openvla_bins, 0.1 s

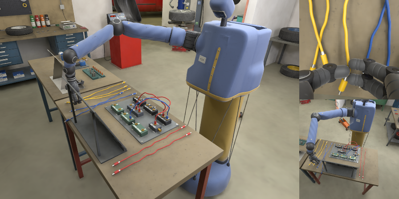R -538 22 1495, -1 86 50, 63 40 -66, 0, tips 0 -10 159, 15 8 161, -15 8 159. Base. Camera 830, 1 -86 -51

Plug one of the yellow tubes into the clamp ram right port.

128 128 128 128 128 128 0 128 126 130 128 130 129 128 130 129 128 128 128
